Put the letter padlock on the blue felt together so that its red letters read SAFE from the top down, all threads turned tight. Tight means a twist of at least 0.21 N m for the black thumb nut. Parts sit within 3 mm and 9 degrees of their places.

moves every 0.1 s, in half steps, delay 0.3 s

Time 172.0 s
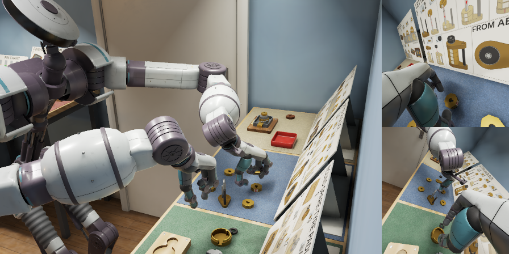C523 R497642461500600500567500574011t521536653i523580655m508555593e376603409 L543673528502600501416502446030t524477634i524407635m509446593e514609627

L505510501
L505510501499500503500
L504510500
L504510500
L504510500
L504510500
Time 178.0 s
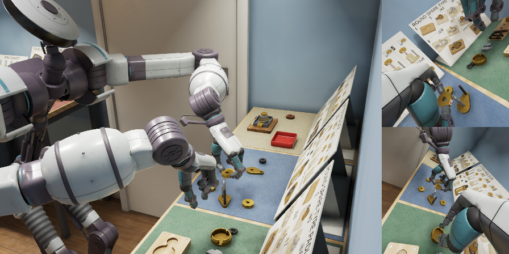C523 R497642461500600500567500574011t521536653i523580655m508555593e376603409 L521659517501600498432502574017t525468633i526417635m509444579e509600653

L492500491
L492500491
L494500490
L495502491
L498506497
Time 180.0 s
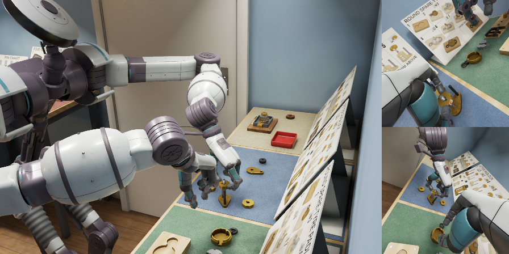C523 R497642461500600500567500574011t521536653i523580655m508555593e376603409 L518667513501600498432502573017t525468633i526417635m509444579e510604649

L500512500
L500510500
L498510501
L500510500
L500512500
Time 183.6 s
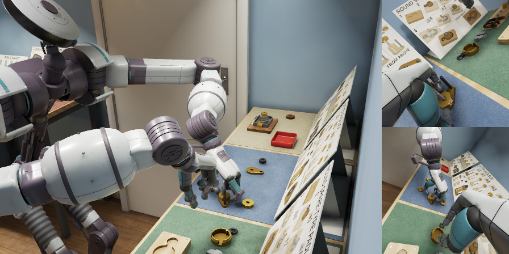C523 R497642461500600500567500574011t521536653i523580655m508555593e376603409 L518678513501600498432502573028t524476633i525407635m509446590e509609648

L500414500e503458505
L497410507t500501501i500498501e501454506
L486430520503498501500
L472462542501496502500
L457490565500494500500
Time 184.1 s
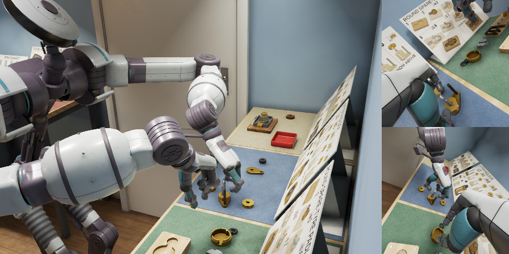C523 R497641461500600500567500574011t521536653i523580655m508555593e376603409 L518661513502600498432503573028t524475633i525408635m509446593e510601650

L453522574500492500500
L461564560501490502500e479520543
L476586538503492501500e487530522
L489580516503496501500e494530506
L498556504e498520501
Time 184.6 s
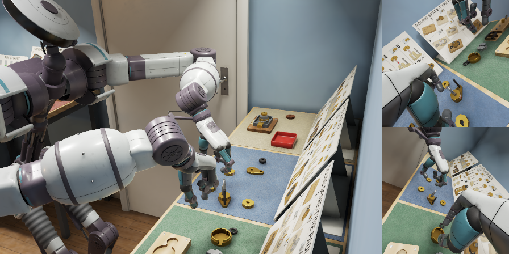C523 R496641461500600500567500574011t521536653i523580655m508555593e376603409 L509659527502600498428503569029t524476634i525407636m509446593e505602663

L500528500
hold
hold
hold
L501500497500498500500
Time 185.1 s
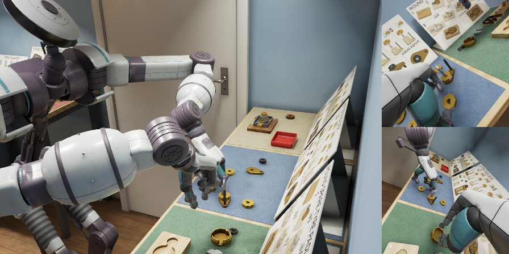C523 R497642461500600500567500574011t521536653i523580655m508555593e376603409 L507675530501600499426501567029t524476634i525407636m509446593e504606663

L501504497500496500500
L500508496499494498500
L500510496499494498500
L498510497500494500500
L499510498
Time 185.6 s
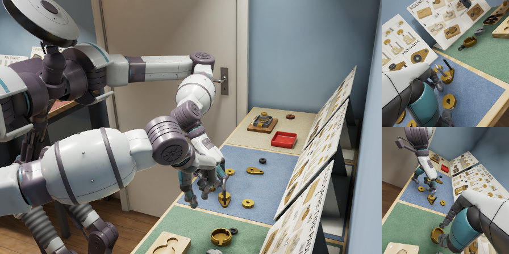C523 R497642461500600500567500574011t521536653i523580655m508555593e376603409 L507675530501600499425501566029t524476634i525407636m509446593e504607662

L499510498
L500510500
L500510500
L500510500
L500510500
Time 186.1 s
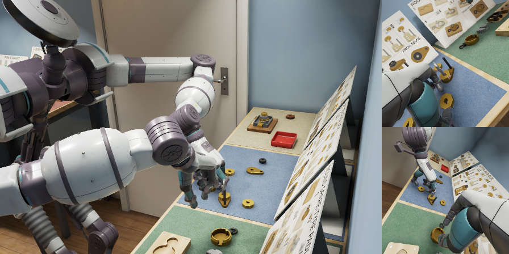C523 R497642461500600500567500574011t521536653i523580655m508555593e376603409 L507678529502600499422502563029t524476634i525407636m509446593e505609661

L500510500
L500510500
L500510500
L500500500
hold
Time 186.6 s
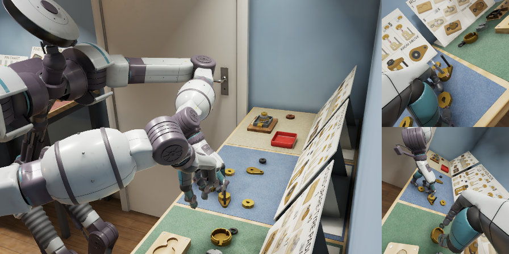C523 R496641461500600500567500574011t521536653i523580655m508555593e376603409 L507680529502600499422502563029t524476634i525407635m509446593e504610661

Lt500501500
hold
Li499500501
hold
hold
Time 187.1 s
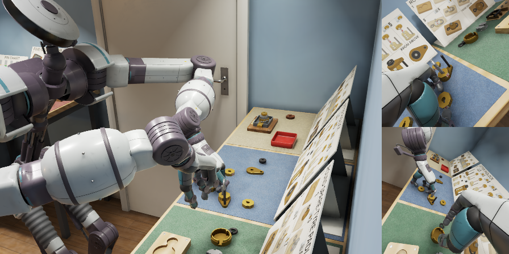C523 R497642461500600500567500574011t521536653i523580655m508555593e376603409 L507680529502600499422502563030t524477634i525407636m509446593e504610661

L499502503
Lt500496499i501503499
Lt500493499i501507499
L498502501t500490499i501510499
L500502500500502500500t500490500i501511500
L500500500t500491500i500501500
Lt500503499i500501499
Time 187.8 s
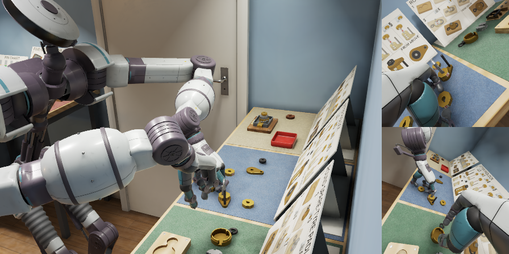C523 R497642461500600500567500574011t521536653i523580655m508555593e376603409 L507680530502600499422502563021t524471633i525413635m509446593e504610661

Lt501499498i501505497m500500497
Lt501496497i502511496m500501496
L499492498500498500500t501492497i502510496
L499472498500496500500t501490497i502511497m500500496
L502448499500486500500m500500496
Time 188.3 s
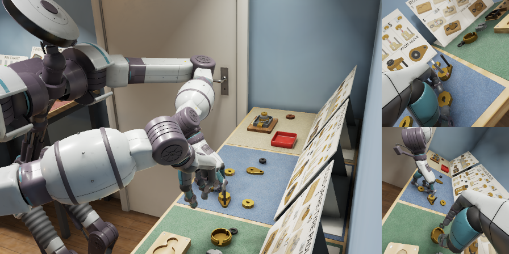C523 R497642461500600500567500574011t521536653i523580655m508555593e376603409 L507680530502600499423502564017t525469633i526417634m509446590e504610661

L503430498500466500500m500500496e516478467
L507422491500450500500m500500496e526474445
L514420485500442500500e529476424
L525436476502444499500m500500496e531482414
L536466467502450499500e527492412
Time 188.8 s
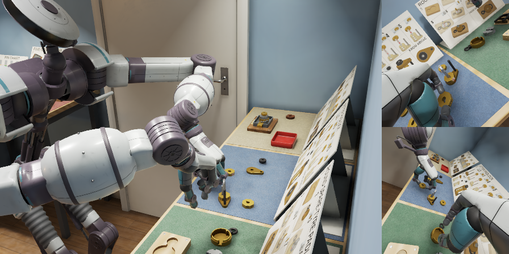C523 R497641461500600500567500574011t521536653i523580655m508555593e376603409 L507668529502600498413502549016t525468633i526417635m509447585e507606656

L539490463503460501500m500499497e521502422
L536502467502472499500e513506436
L526506477502484499500e508504463
L513504490m500499499
hold
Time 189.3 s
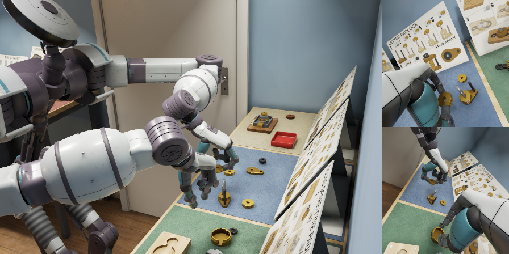C523 R497642461500600500567500574011t521536653i523580655m508555593e376603409 L515658522501600499400501507016t525468633i526417635m509446580e513605637

hold
hold
L501500497
L500500493
L498500489
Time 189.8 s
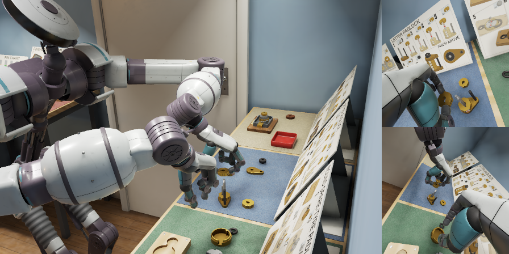C523 R496641461500600500567500574011t521536653i523580655m508555593e376603409 L517659520501600500400501503017t525468633i526417635m509445579e513605634

L500500488500502500500
L500500488
L500502488
L500502488
L500500488
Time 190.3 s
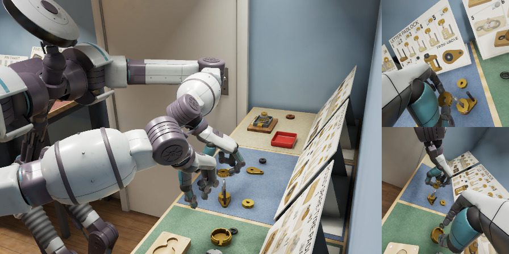C523 R497642461500600500567500574011t521536653i523580655m508555593e376603409 L518659518501600500400501504017t525468633i526417635m509445579e514605632

L500500488500502500500
L500500488
L499502491
L499504494
L501508497
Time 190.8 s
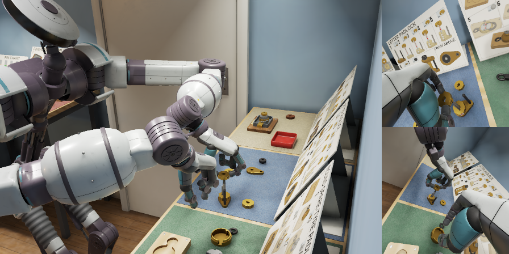C523 R497642461500600500567500574011t521536653i523580655m508555593e376603409 L517659514501600500400501505017t525468633i526417635m509445579e514606629

L500512500
L500512500
L500510500
L500510500
L500510500e500498500
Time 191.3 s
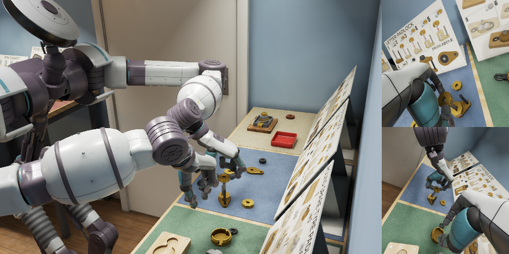C523 R497642461500600500567500574011t521536653i523580655m508555593e376603409 L517662513501600500400501505017t525468633i526417635m509445579e514607628

L500510500
L500510500
L498512501
L500510500
L500510500
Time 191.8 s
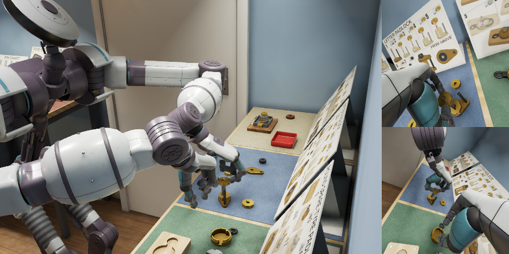C523 R497642461500600500567500574011t521536653i523580655m508555593e376603409 L518665513501600500400501505017t525468633i526417635m509445579e514608628

L500512500
L500512500
L500510500
L500510500
L500510500
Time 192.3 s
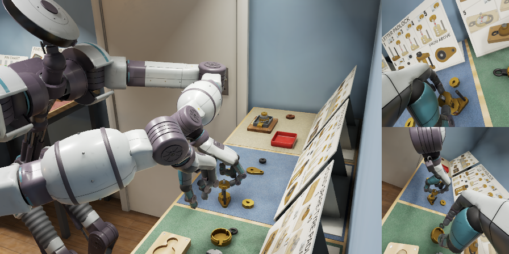C523 R497642461500600500567500574011t521536653i523580655m508555593e376603409 L518668513501600500400501505017t525468633i526417635m509445579e514609628

L500512500
L500512500
L500510500
L500510500
L500510500
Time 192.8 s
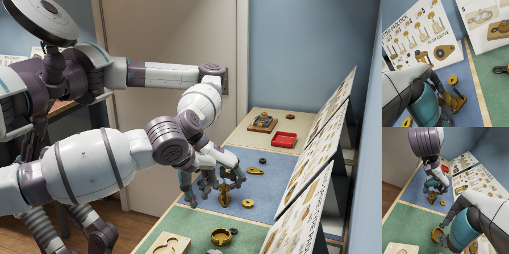C523 R497642461500600500567500574011t521536653i523580655m508555593e376603409 L518671513501600500400501505017t525468633i526417635m509445579e513611628

L500512500
L500510500e500498500
L500510500
L500510500
L498512501
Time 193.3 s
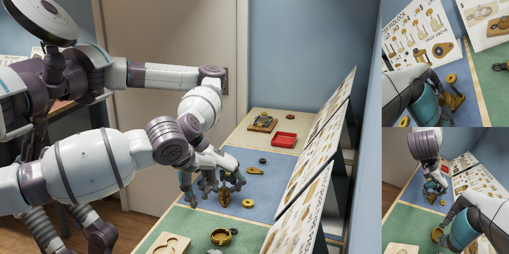C523 R497642461500600500567500574011t521536653i523580655m508555593e376603409 L518674513501600500400501505017t525468633i526417635m509445579e513612628

L500500500
hold
L500500500
hold
hold
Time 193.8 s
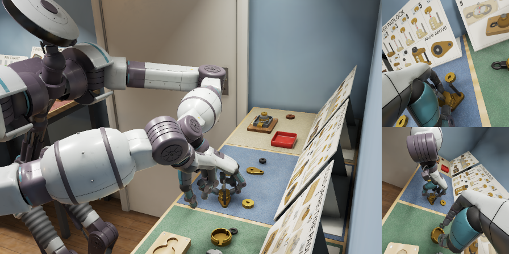C523 R497642461500600500567500574011t521536653i523580655m508555593e376602409 L518675513501600500400501505017t525468633i526417635m509445579e513613628

hold
Lt501492497i501510496
Lt500497499i500504499
Lt500501500i501500500
Li501499500
Lt500501500
Lt500501500i500499500
Lt500503500i499498500
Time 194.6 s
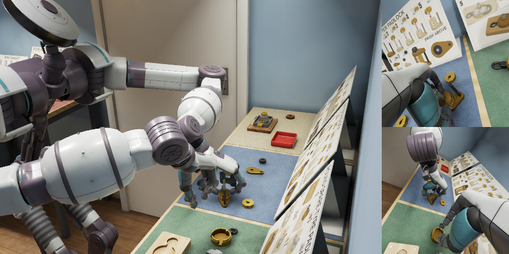C523 R496641461500600500567500574011t521536653i523580655m508555593e376602409 L517675513501600500400501505019t525469633i526415636m509445579e513613628

Lt500507500i499493499m500501503
Lt499507500i498493500m500500507
Lt499503500i499496500m500502509
Lm500501509
Lm500500507
L500498500
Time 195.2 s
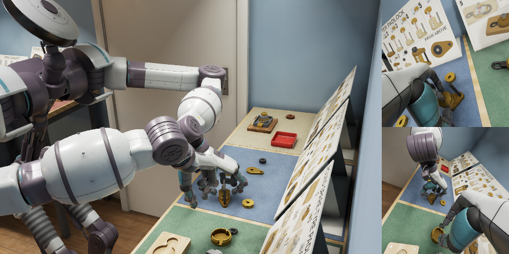C523 R497642461500600500567500574011t521536653i523580655m508555593e376602409 L517675513501600500400501505029t524477633i525408635m509446585e513613628

L500478500
L500450500t500501501i500499501m500500501
L500428500e504464500
L499418503500502500500e505458504
L504430519500516500500e498462536
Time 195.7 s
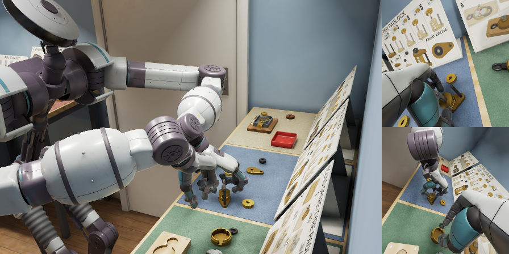C523 R497642461500600500567500574011t521536653i523580655m508555593e376602409 L518670513501600499400501505028t524476633i525408636m509446592e513611628

L508458542502534499500e489472579
L516482562500556500500e472482626
L519494575499576503500e455484659
L518500578499582503500e443484659
L516506570498578501500e441478640
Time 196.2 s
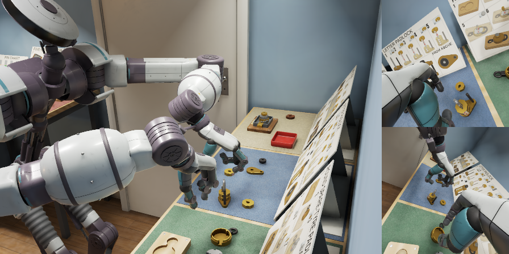C523 R497642461500600500567500574011t521536653i523580655m508555593e376602409 L520656523502600500407502535029t524477634i525407636m509446592e511602643

L514512564498574501500e444478613
L516514558499570503500
L515518552498564504500
L512524548498560504500
L511528547498558504500
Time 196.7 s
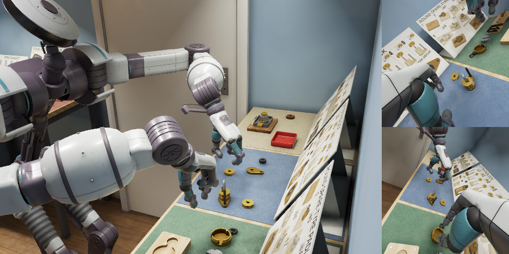C523 R496641461500600500567500574011t521536653i523580655m508555593e376603409 L523657540502600500451501587029t524477634i525407636m509446592e498597676

L512534539498558501500
L510544533498560501500
L507550528499556503500
L505554520499540503500e507510489
L504550511501522502500e507510489
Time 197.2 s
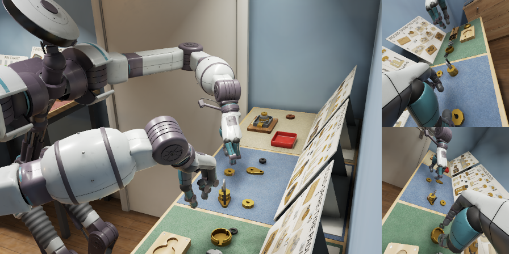C523 R496641461500600500567500574011t521536653i523580655m508555593e376603409 L526665550501600498498502600029t524477634i525407636m509446592e492600684

L503530505
L499512503
hold
hold
L500502500
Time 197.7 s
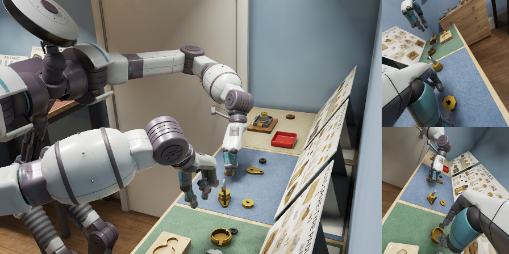C523 R497642461500600500567500574011t521536653i523580655m508555593e376602409 L527674553500600498518502598029t524477634i525407636m509446592e493602682

L498506501500498500500
L498508504
L498510504501496502500
L499510503
L498510501500498500500
L500510500
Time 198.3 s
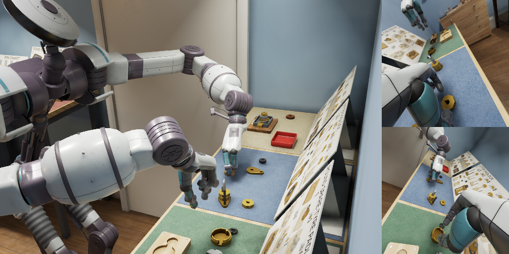C523 R497642461500600500567500574011t521536653i523580655m508555593e376602409 L526675553500600498516502599029t524477634i525407636m509446592e493602682

L500510500
L500510500
L500510500
L500510500
L500510500
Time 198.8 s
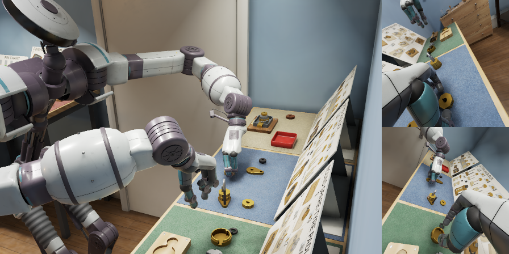C523 R497642461500600500567500574011t521536653i523580655m508555593e376602409 L526678553499600498515502599029t524477634i525407636m509446592e493603682

L500510500
L500500500
Li499499500
hold
hold
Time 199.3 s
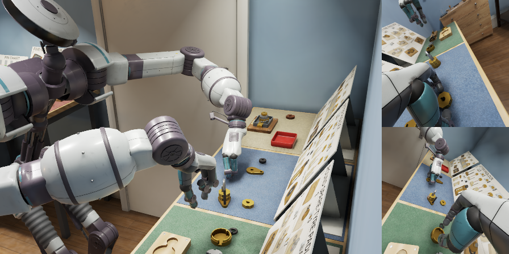C523 R496641461500600500567500574011t521536653i523580655m508555593e376602409 L526680553500600498515502599029t524477634i525408636m509446592e493604682

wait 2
L499500503502500499500
Lt500498499i500502499
Lt500495499i501506500
L500502500t500492499i501509500
Lt500490500i501510500
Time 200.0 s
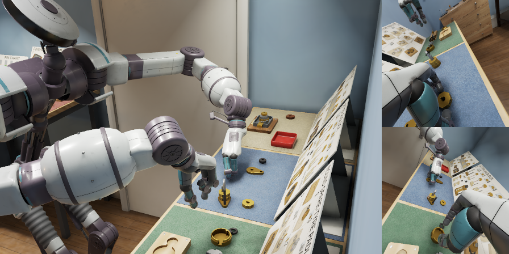C523 R497642461500600500567500574011t521536653i523580655m508555593e376602409 L526680553500600499515501599030t524477634i524407636m509446592e493604682

Lt500490500i501511500
Lt500498500i500501500
Lt501501498i501503498m500500499
Lt501496497i501507496m500500496
L500498500t501493496i502511495
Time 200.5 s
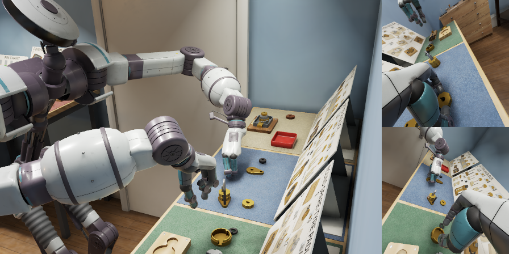C523 R496641461500600500567500574011t521536653i523580655m508555593e376602409 L526680553500600499515501599017t524468634i525416636m509446592e493604682

L499474498500504500500m500500496
L500450496500514500500t501490497i502512496m500500496
L496432486500544500500m500500496
L494428474500572500500m500500496e543494435
L488434456501590502500t500490497m500500496e558498402
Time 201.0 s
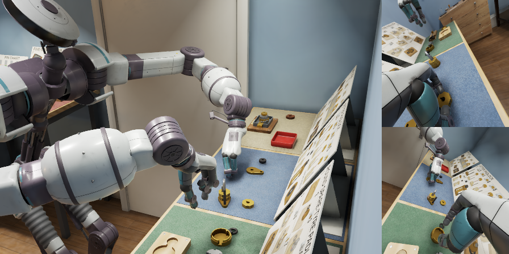C523 R497642461500600500567500574011t521536653i523580655m508555593e376602409 L526677553500600499517501598017t525469632i526417635m509446588e493603682

L484446442502598503500e568498371
L480460431504602502500m500500496e567500351
L477472425503602501500e559500341
L475482422503600501500e548502334
L475490419504600500500m500499499e537494331
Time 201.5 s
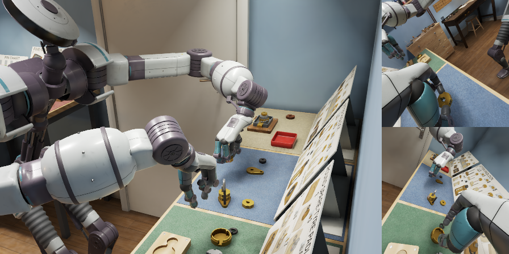C523 R497642461500600500567500574011t521536653i523580655m508555593e376602409 L523660542499600498584502554016t524468633i526417635m509446581e507602656

L475496419504602500500e524494332
L474502420504600500500e513464339
L474502420502596499500e503422349
L476500424502586499500e493402362
L478500436502560496500e486418387
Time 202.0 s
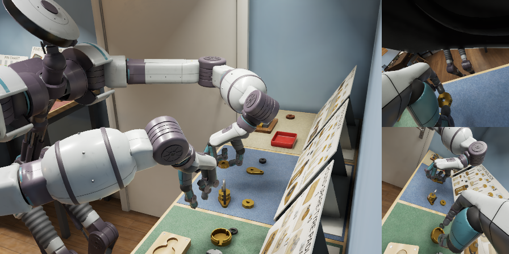C523 R497641461500600500567500574011t521536653i523580655m508555593e376602409 L516658522498600500594502465017t524468633i526417635m509445579e515600615

L484500449502532496500e485446420
L493500472501514497500e490468459
L498500492500504500500
hold
hold
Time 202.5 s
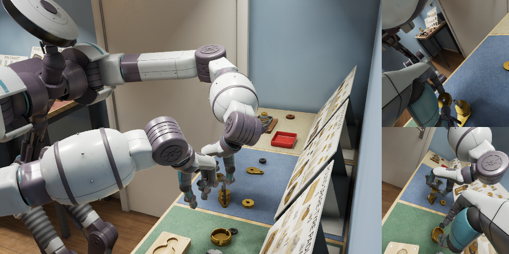C523 R496641461500600500567500574011t521536653i523580655m508555593e376603409 L511658507499600501568502427017t524468633i526417635m509445579e513583589

hold
L503500501
L508500505
L510502508
L510502508
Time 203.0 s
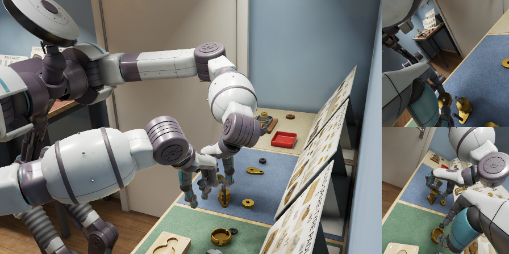C523 R496642461500600500567500574011t521536653i523580655m508555593e376603409 L511659507499600501568502426017t524468633i526417635m509445579e513583589

L510500508
L509500507
L507500508
L507500508
L510500508
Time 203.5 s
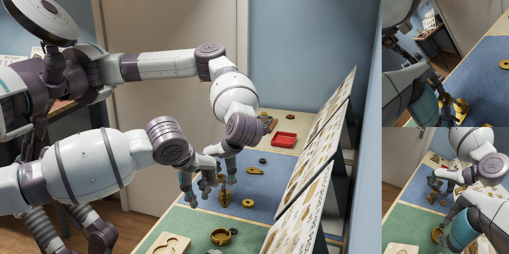C523 R497642461500600500567500574011t521536653i523580655m508555593e376603409 L514659509499600501568501426017t524468633i526417635m509445579e513583591

L510502508500498500500
L507502508
L505504504
L501508502
L500510500
